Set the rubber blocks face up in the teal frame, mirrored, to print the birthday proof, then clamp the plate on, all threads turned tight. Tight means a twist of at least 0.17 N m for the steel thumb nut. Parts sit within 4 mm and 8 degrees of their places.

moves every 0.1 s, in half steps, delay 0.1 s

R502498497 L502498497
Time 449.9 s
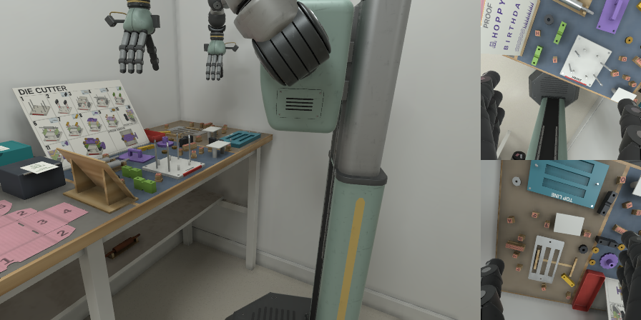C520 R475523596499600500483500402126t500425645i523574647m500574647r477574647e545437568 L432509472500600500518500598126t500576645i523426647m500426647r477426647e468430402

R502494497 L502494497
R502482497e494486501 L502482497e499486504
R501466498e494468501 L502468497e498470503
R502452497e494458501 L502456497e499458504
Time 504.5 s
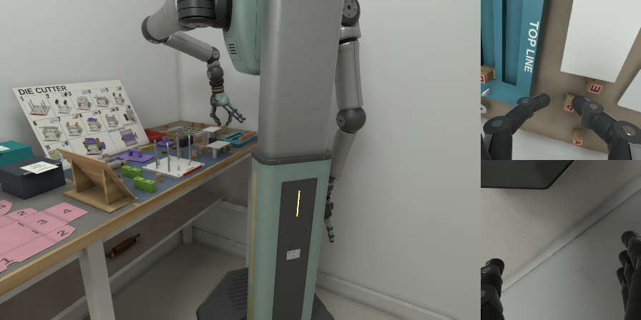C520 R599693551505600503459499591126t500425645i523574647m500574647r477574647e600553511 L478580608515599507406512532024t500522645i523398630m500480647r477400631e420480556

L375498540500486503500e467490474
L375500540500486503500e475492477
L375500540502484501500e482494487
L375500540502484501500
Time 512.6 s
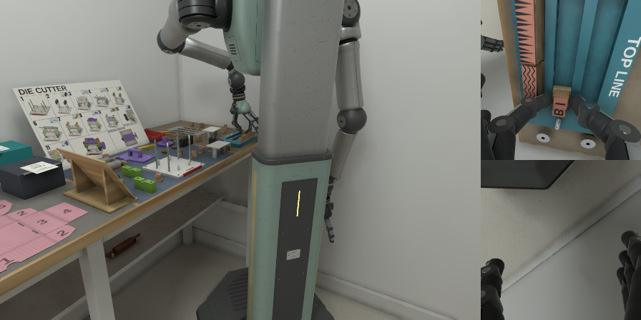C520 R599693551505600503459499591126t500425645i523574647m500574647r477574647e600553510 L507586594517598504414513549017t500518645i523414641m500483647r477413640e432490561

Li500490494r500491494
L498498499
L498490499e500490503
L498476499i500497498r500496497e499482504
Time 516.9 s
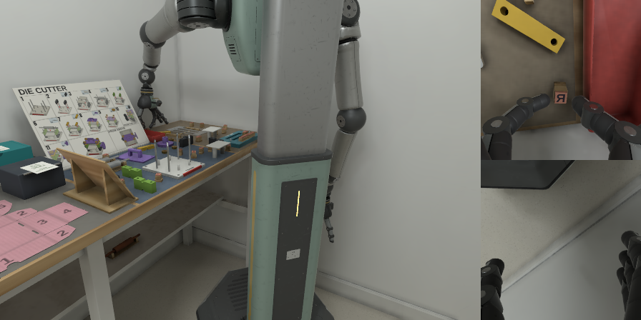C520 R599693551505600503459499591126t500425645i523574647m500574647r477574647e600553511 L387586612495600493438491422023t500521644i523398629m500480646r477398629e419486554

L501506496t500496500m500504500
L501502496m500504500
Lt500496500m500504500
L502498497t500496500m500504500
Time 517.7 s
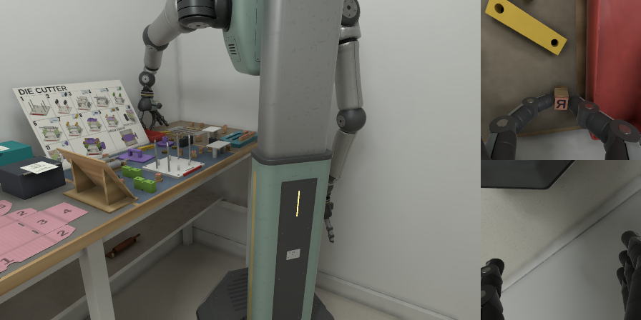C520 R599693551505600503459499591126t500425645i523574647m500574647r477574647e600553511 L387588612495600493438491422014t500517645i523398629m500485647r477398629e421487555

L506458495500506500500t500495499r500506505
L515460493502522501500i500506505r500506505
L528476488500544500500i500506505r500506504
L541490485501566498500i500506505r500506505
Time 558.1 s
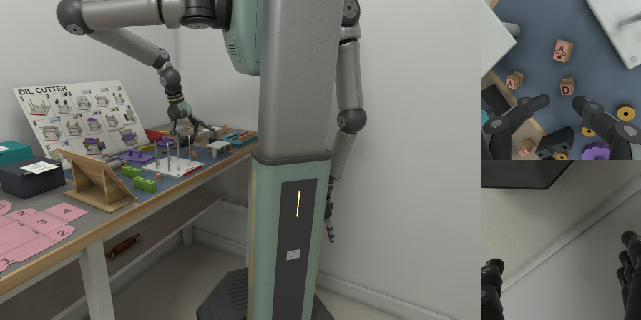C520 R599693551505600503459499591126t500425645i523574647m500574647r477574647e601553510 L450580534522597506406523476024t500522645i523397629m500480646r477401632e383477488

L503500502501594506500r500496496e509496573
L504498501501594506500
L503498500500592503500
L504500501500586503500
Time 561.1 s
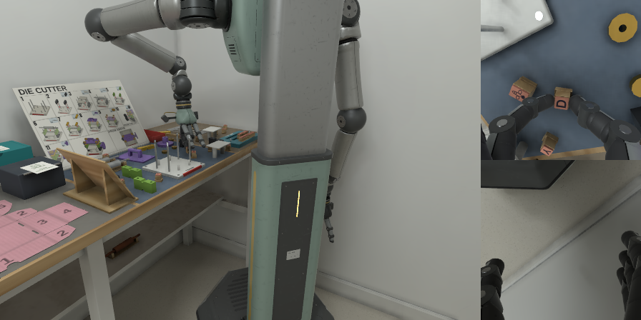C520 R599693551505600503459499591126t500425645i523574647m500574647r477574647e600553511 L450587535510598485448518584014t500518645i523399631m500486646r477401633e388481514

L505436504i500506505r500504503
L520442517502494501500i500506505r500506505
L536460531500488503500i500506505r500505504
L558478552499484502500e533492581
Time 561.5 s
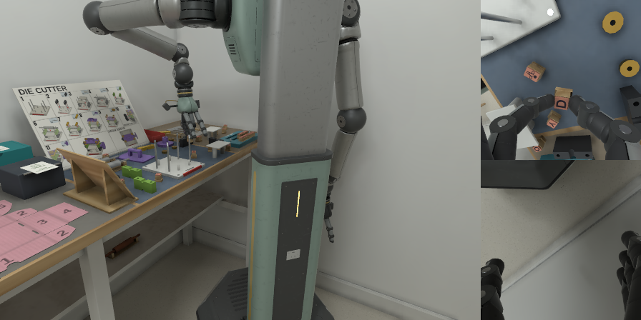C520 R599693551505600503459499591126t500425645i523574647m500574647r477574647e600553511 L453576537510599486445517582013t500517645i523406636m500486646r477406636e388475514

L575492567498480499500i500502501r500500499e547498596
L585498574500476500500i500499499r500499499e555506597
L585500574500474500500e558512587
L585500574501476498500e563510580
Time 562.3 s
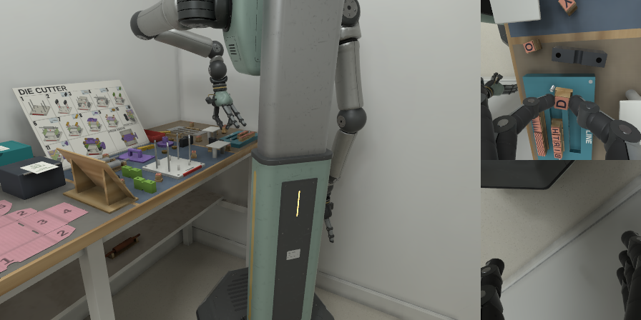C520 R599693551505600503459499591126t500425645i523574647m500574647r477574647e600553510 L488574569514598489421518559013t500517645i523410640m500486646r477410639e412478550

L560506551503482500500
L538522533501488498500
L518536513501494498500
L503534502
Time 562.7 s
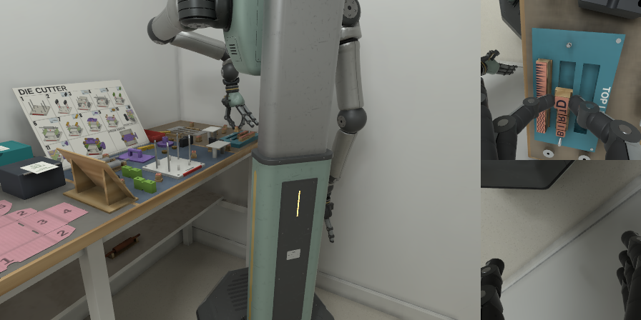C520 R599693551505600503459499591126t500425645i523574647m500574647r477574647e600553510 L499578579515598491415518549013t500517645i523410640m500486646r477410639e424481559

L498520499
L500510497
hold
hold
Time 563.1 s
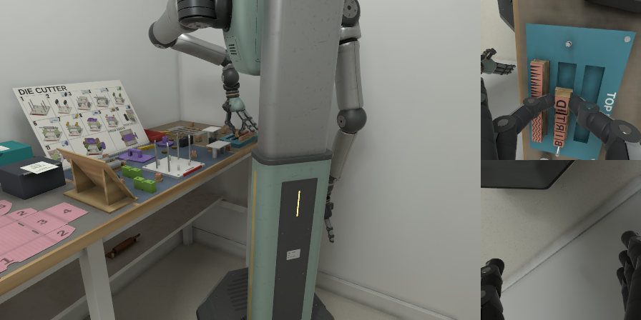C520 R599693551505600503459499591126t500425645i523574647m500574647r477574647e600553510 L499582579515598491415518549013t500517645i523410640m500486646r477410639e426485559

hold
hold
hold
L495498496
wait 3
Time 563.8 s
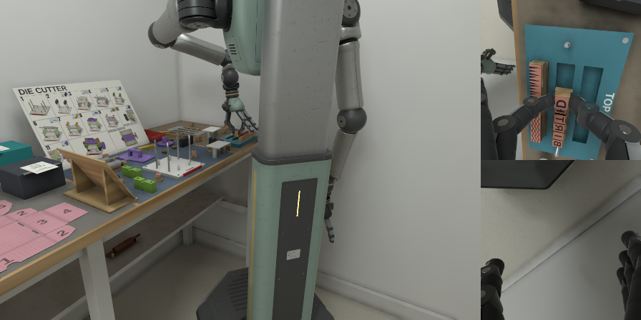C520 R599693551505600503459499591126t500425645i523574647m500574647r477574647e600553510 L499582579515598492415517549013t500517645i523410640m500486646r477410639e425485558

L504504498
L506508499500498500500
L503508500
L501506498
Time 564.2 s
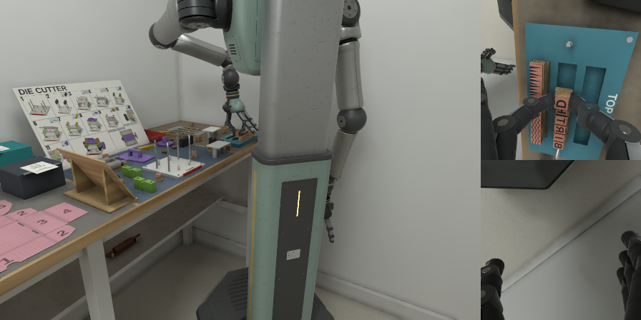C520 R599693551505600503459499591126t500425645i523574647m500574647r477574647e600553510 L499583579515598492414518548013t500517645i523410640m500486646r477410639e426485559

L500506497
L500506497
L500506500
L502506501
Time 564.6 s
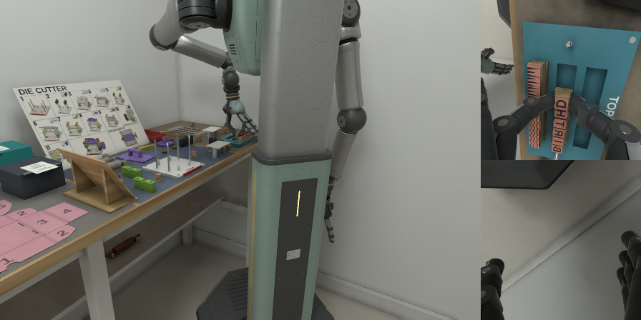C520 R599693551505600503459499591126t500425645i523574647m500574647r477574647e600553510 L499585580515598492414517548013t500517645i523410640m500486646r477410639e426486559

L502504501
L502502501
Le505496504
hold
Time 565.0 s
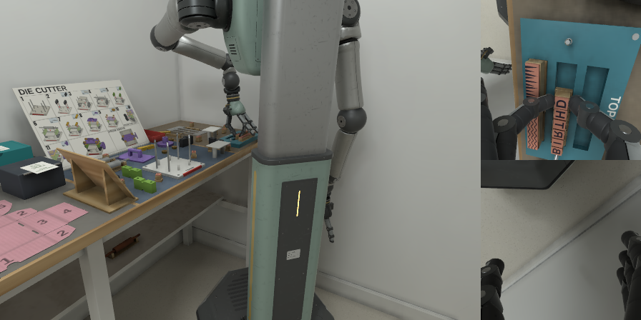C520 R599693551505600503459499591126t500425645i523574647m500574647r477574647e600553510 L500586580515598491414518548013t500517645i523410640m500486646r477410639e427487559

hold
hold
Lt500498499i500498499m500503499r500498499
Lt500499500i500499500m500501500r500499500
Lt500501500m500499500
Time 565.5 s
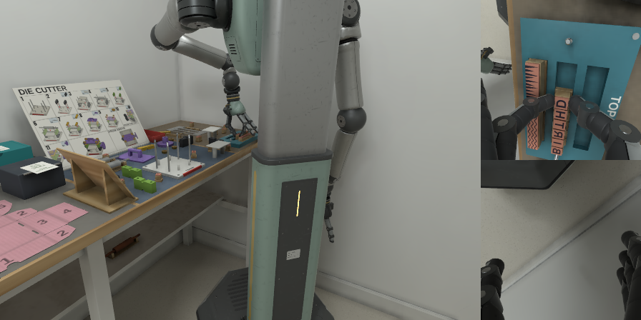C520 R599693551505600503459499591126t500425645i523574647m500574647r477574647e600553511 L500586580515598492414517548013t500517645i523410639m500486647r477409639e427486559

Lt500501500
Lt500502500m500499500
Lm500499500
Lt500502500m500498500
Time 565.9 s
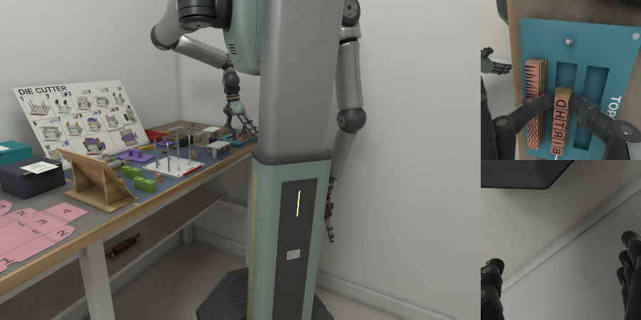C520 R599693551505600503459499591126t500425645i523574647m500574647r477574647e600553511 L500586580515598492414517548016t500519645i523411640m500485647r477410640e427486559

Li500495497m500497500r500496497
Li500491493r500494495
Li500491493r500495496
L498496499i500493494
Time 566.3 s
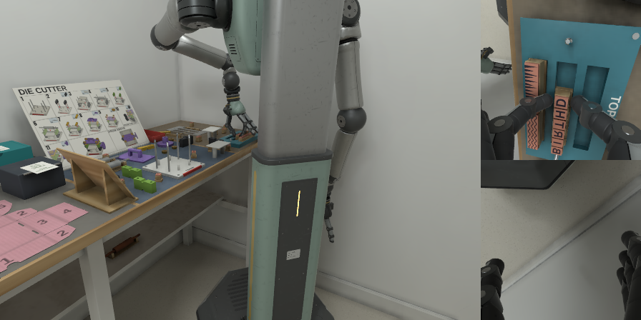C520 R599693551505600503459499591126t500425645i523574647m500574647r477574647e600553511 L500586580515598492414517548020t500520645i523406637m500483647r477409639e427486559

L498490499m500498500
L498480499t500501500i500497498m500497500
L499470502i500497498r500489492
L495472514500498500500i500497498
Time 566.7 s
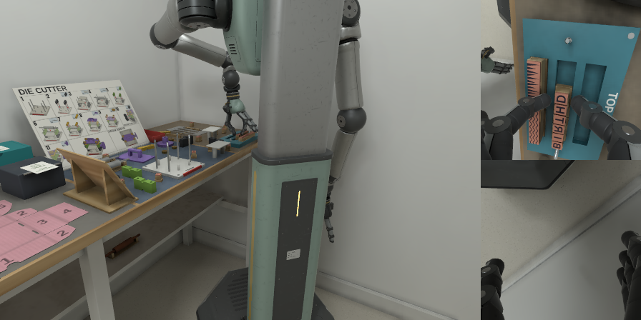C520 R599693551505600503459499591126t500425645i523574647m500574647r477574647e600553511 L500583581515598492414517548022t500521645i523400632m500481647r477409639e427485559

L488482533503496500500t500501500i500498498r500492494
L480492557504496498500
L474498580504494498500r500496496
L470500592504494498500i500497497e516488512
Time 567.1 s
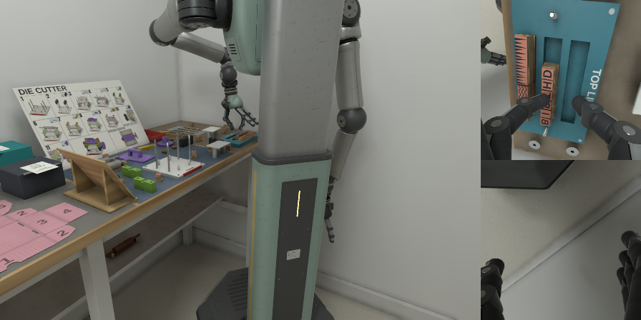C520 R599693551505600503459499591126t500425645i523574647m500574647r477574647e600553511 L497580590517598494413518546024t500522645i523400632m500480647r477401632e426483559

L471500595505494496500e523488516
L469498596507494498500
L471500595507494498500
L471500595507492498500
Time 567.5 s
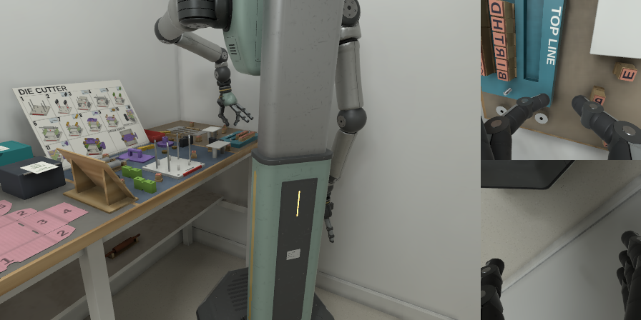C520 R599693551505600503459499591126t500425645i523574647m500574647r477574647e600553510 L490580612519598498411518543024t500522645i523400632m500480647r477398629e430480562

L471500595506492499500
L472500586506494499500
L477500572506496499500
L482506551504496498500
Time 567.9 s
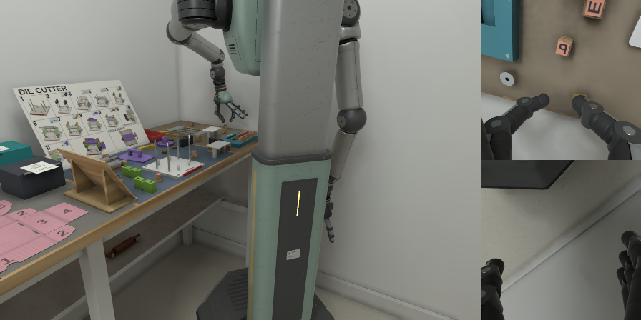C520 R599693551505600503459499591126t500425645i523574647m500574647r477574647e600553510 L484580632520598503410518539024t500522645i523400632m500480647r477398629e441481566

L490510527
L494512508
L497510500
hold
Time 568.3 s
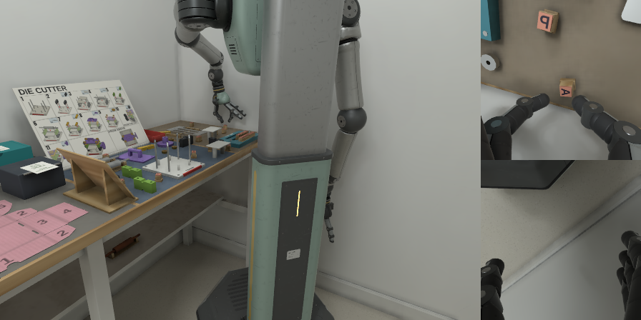C520 R599693551505600503459499591126t500425645i523574647m500574647r477574647e600553510 L483582638521598504409518538024t500522645i523400632m500480647r477398629e448483568

hold
hold
L500506497
L498512496
L498516496
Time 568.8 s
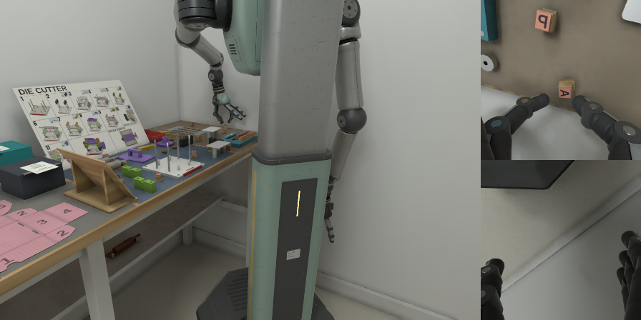C520 R599693551505600503459499591126t500425645i523574647m500574647r477574647e600553510 L483583638521598504409518538024t500522645i523400632m500480647r477398629e449484568

L498518499
L500516497
L500510497t500498500i500497497m500502500
L498506496t500494500m500505500
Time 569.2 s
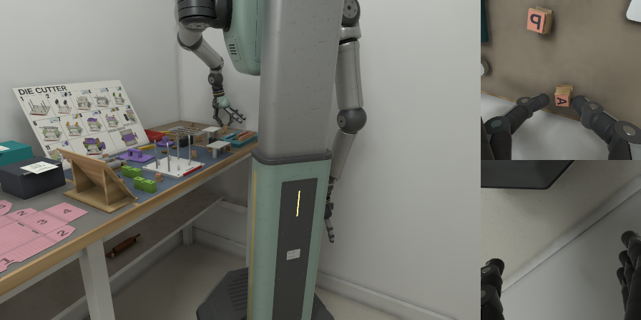C520 R599693551505600503459499591126t500425645i523574647m500574647r477574647e600553510 L483587638521598504409518539024t500522645i523400632m500480647r477398629e451486568

hold
Lt500494500m500505500
L500498497t500494500i500497497m500505500
Lt500498499m500502499
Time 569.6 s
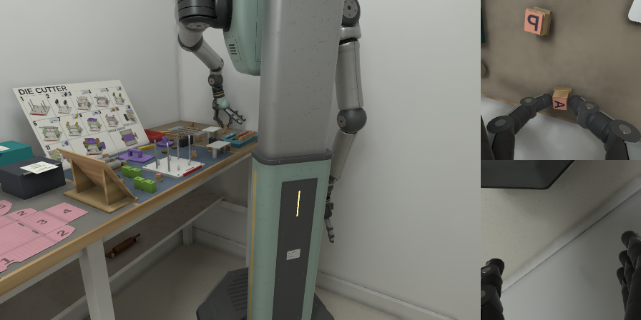C520 R599693551505600503459499591126t500425645i523574647m500574647r477574647e600553510 L482588638521598504409518538016t500517645i523400632m500483647r477398629e451487568

L500496497t500496498i500499499m500507497r500503503
L500488497i500501501m500508497r500505504
L498476496t500495498i500503502m500508497r500506505
L499456494i500503502r500506505
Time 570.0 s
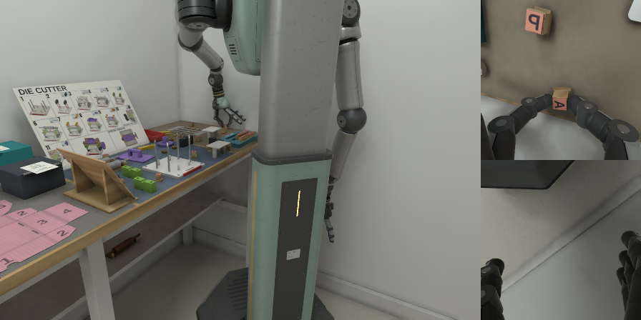C520 R599693551505600503459499591126t500425645i523574647m500574647r477574647e600553510 L483588638521598504409518539013t500516645i523402633m500485646r477400631e451487568

L501444488i500503502m500507498r500506505
L505456469502504501500i500505504r500507505
L510476445500506500500i500506504r500506504e443478483
L518488421500510500500
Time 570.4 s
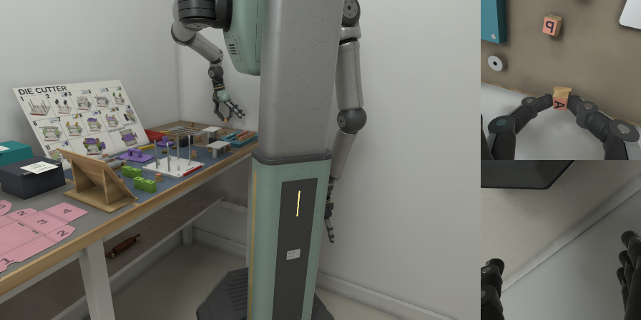C520 R599693551505600503459499591126t500425645i523574647m500574647r477574647e600553510 L483578635520598504410517539013t500516645i523405636m500485646r477407637e443481567

L523494403500512500500i500501500r500504502
L523496393501512498500i500502501r500504502
L525498392501512498500i500503501
L526498393498514499500
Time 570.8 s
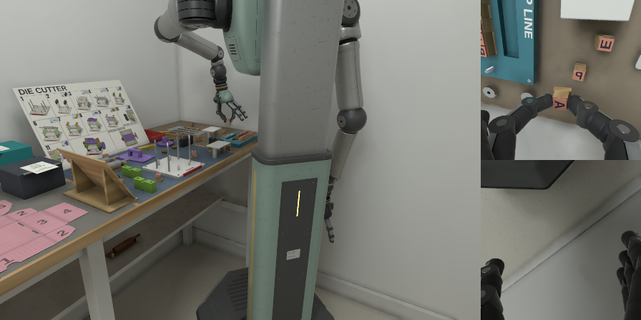C520 R599693551505600503459499591126t500425645i523574647m500574647r477574647e600553510 L488577616521598503413517546013t500516645i523410639m500485647r477412640e428479561

L527498391498514499500e466502478
L526498393500514500500e471498482
L527498396500514500500
L523500408498512499500
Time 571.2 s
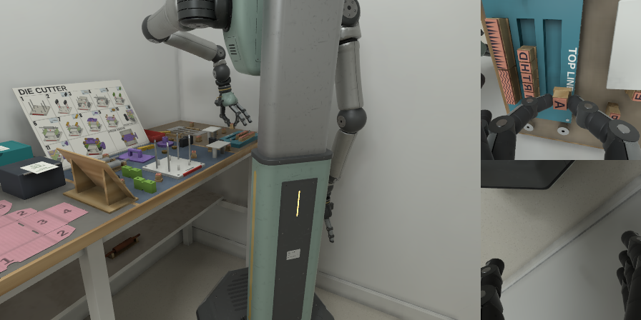C520 R599693551505600503459499591126t500425645i523574647m500574647r477574647e601553510 L493577593521598501418517555013t500516645i523414640m500485647r477414640e420480556

L517502423498508499500
L511514451498506499500
L506522475
L501520491
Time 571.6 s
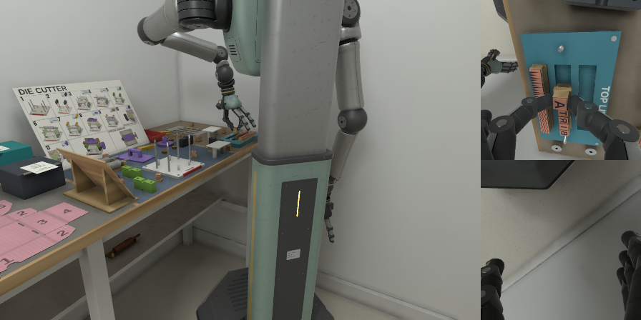C520 R599693551505600503459499591126t500425645i523574647m500574647r477574647e601553510 L497579577521598499422517560013t500516645i523414640m500485647r477414640e417483553

L501514496
L501508498
hold
hold
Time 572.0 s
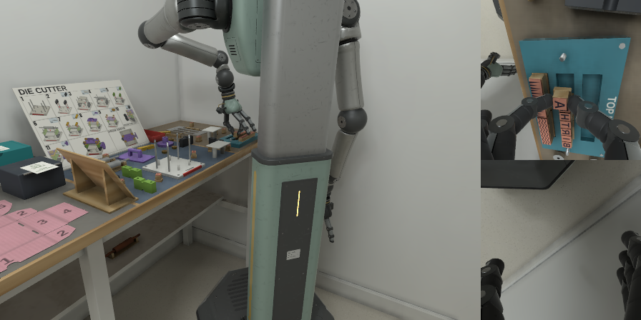C520 R599693551505600503459499591126t500425645i523574647m500574647r477574647e601553510 L497582576521598499422518560013t500516645i523414640m500485647r477414640e417485553

L500498497
hold
L498502499500496500500
L497506500500492500500
L497508500
L500506500
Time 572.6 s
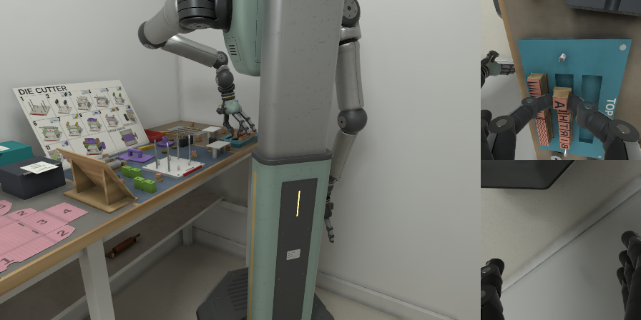C520 R599693551505600503459499591126t500425645i523574647m500574647r477574647e601553510 L497583576521598499420518558013t500516645i523414640m500485647r477414640e417486553

L501506498
L501506498
L501506498
L500504500
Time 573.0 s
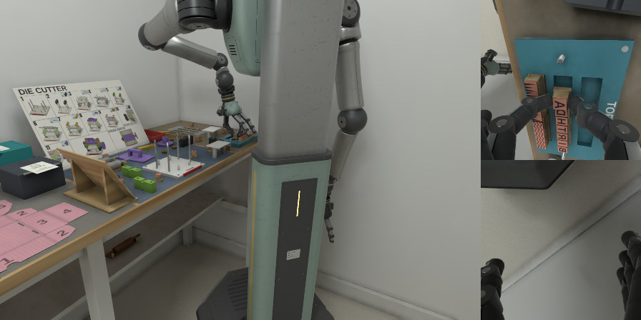C520 R599693551505600503459499591126t500425645i523574647m500574647r477574647e601553510 L497585576521598500420518557013t500516645i523414640m500485647r477414640e418487553

L500502500
L500502500
L501500498
hold
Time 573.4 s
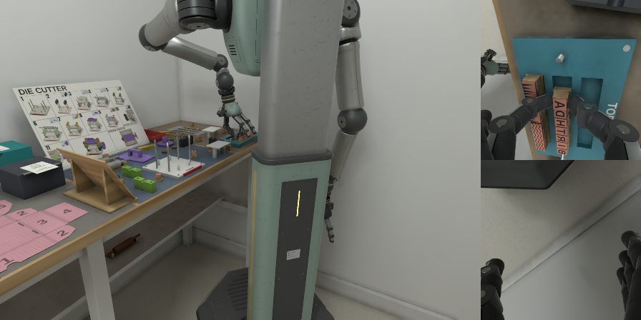C520 R599693551505600503459499591126t500425645i523574647m500574647r477574647e601553510 L497586577521598500420518557013t500516645i523414640m500485647r477414640e418487553

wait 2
Lt500497499m500504499
L498498499t500501500m500501500
Lm500499500
Lt500501500
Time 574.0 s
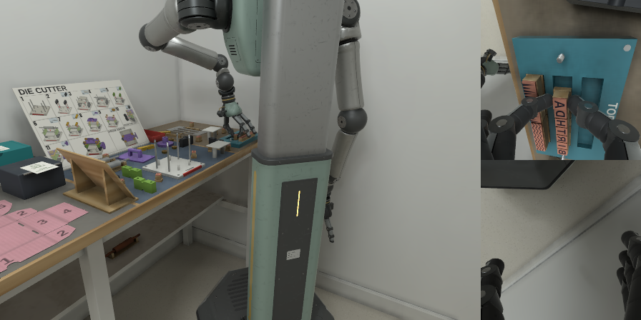C520 R599693551505600503459499591126t500425645i523574647m500574647r477574647e601553510 L497586577521598500420518557014t500516645i523414640m500485647r477414640e418487553

Lt500501500m500499500
Lt500502500m500499500
Lt500502500m500498500
Lt500502500i500498499r500498499
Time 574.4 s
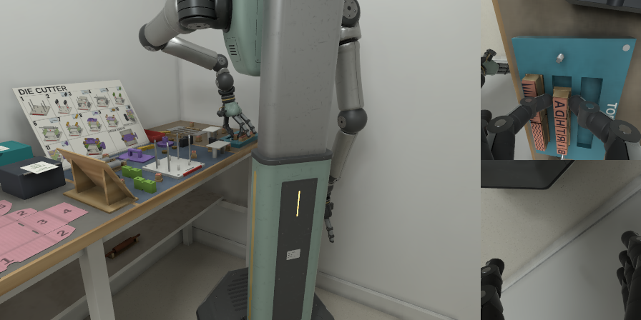C520 R599693551505600503459499591126t500425645i523574647m500574647r477574647e601553510 L497586577521598500420518557017t500518645i523414640m500483647r477414640e418487553

Li500492495r500491495
Li500488492r500489493
L500494497i500488492r500489492
L498484499i500491493
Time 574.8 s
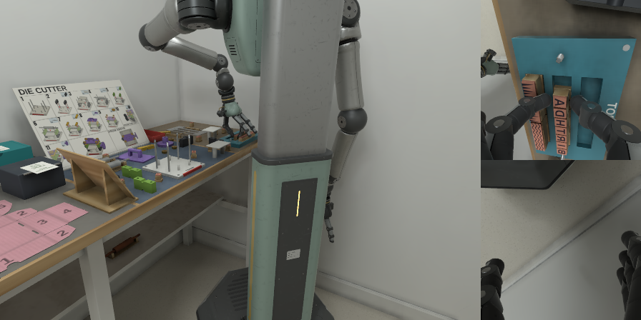C520 R599693551505600503459499591126t500425645i523574647m500574647r477574647e601553510 L497586577521598500420518557020t500520645i523408637m500482647r477406636e418487553

L497470498t500503500i500494496m500498500r500493494
L496456495500504500500r500493494
L487458481501512498500
L469476460501526496500r500497498e461476472
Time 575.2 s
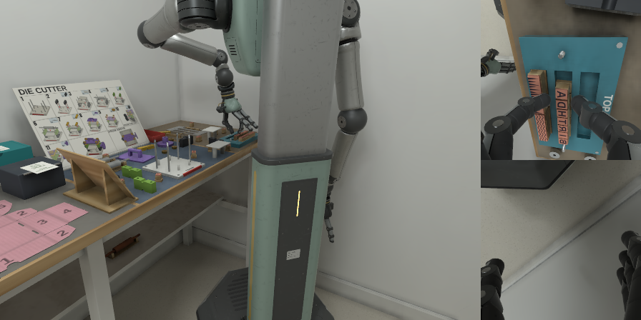C520 R599693551505600503459499591126t500425645i523574647m500574647r477574647e601553510 L497580576521598499421518558023t500521645i523398630m500480647r477400632e417484553

L452492440499540492500e444484452
L438498425497550488500e436490436
L432500416495554486500e435486430
L431500415495556486500
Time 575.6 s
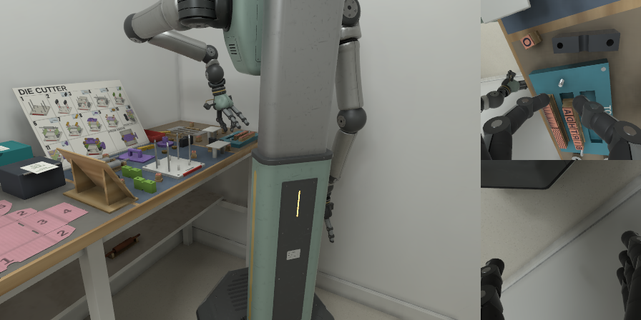C520 R599693551505600503459499591126t500425645i523574647m500574647r477574647e600553511 L487577565526596492441522577025t500523645i523398630m500480647r477398629e406480543

L436500421495554489500
L446502431494546491500
L462514450495534494500
L478528472495520496500
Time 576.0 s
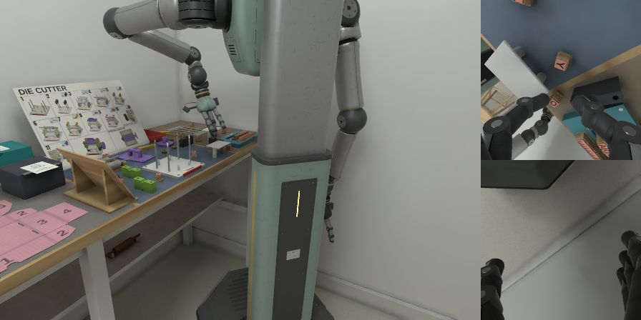C520 R599693551505600503459499591126t500425645i523574647m500574647r477574647e601553510 L475577549529594480473528592025t500523645i523398630m500480647r477398629e395478530

L492532487498510499500
L498526496
L501516498
L501506498
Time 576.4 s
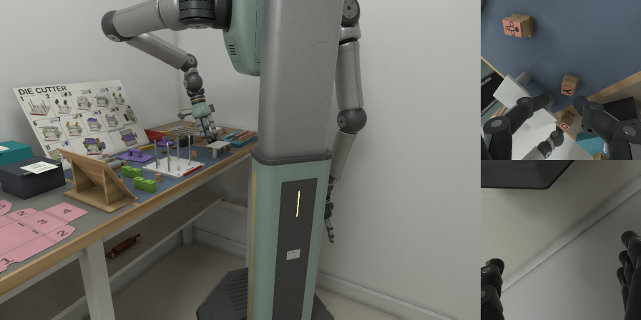C520 R599693551505600503459499591126t500425645i523574647m500574647r477574647e601553510 L470583544528592474486531594025t500523645i523398630m500480647r477398629e395481529

hold
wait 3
L503498500
hold
hold
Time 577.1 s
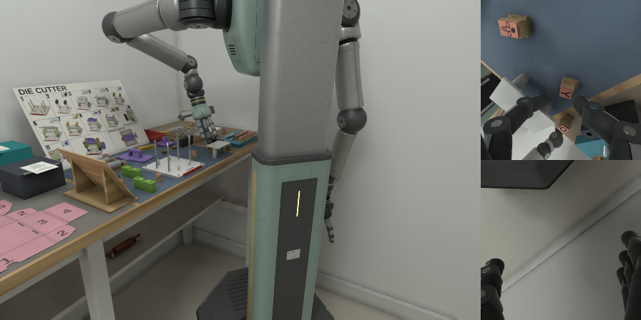C520 R599693551505600503459499591126t500425645i523574647m500574647r477574647e601553510 L470584544528592474486531594025t500523645i523398630m500480647r477398629e395481529

hold
L501506498500502500500
L501512498500506500500
L501518498
L501520498500504500500
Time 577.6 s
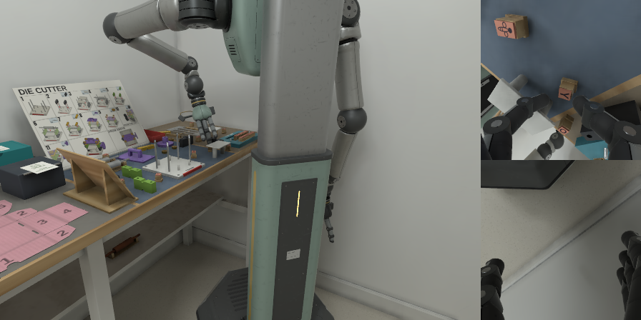C520 R599693551505600503459499591126t500425645i523574647m500574647r477574647e601553510 L471585544528592474488531594025t500523645i523398630m500480647r477398629e396482530

L501516498e507502510
L501510498t500497500m500503500
L501506498t500494500m500506500
hold
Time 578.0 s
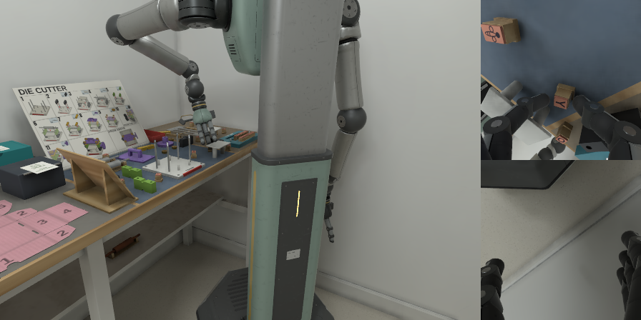C520 R599693551505600503459499591126t500425645i523574647m500574647r477574647e600553511 L471589544527592473490531595025t500522645i523398630m500480647r477398629e397483532

L501500498t500494500m500506500
Lt500494500m500506500
Lt500497499m500505498r500501501
L501498498t500496498i500504503m500508496r500505504
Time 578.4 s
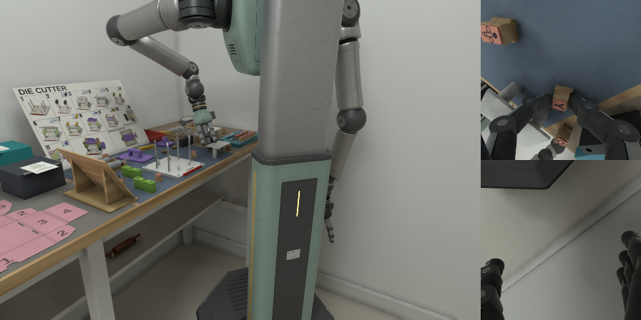C520 R599693551505600503459499591126t500425645i523574647m500574647r477574647e600553511 L471590544527592473490531595015t500517645i523398630m500484647r477398629e397483532

L500490497i500506505r500506505
L500478497t500493498i500506505m500509497r500506505
L502458501500498500500i500506505r500506505
L506444505500494500500i500506505r500506505
